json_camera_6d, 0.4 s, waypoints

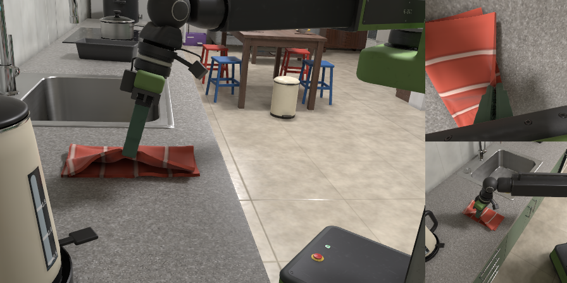R -149 14 778, -29 94 17, 15 22 -96, 4. Camera 1261, 6 -93 -36
{"arm": {"position": [-0.149, 0.014, 0.778], "rotation": [0.945, 0.253, 0.207, 0.151, 0.221, -0.963], "gripper": 0.004}}

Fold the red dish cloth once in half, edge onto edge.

{"arm": {"position": [-0.148, 0.014, 0.777], "rotation": [0.944, 0.256, 0.206, 0.152, 0.214, -0.965], "gripper": 0.000}}
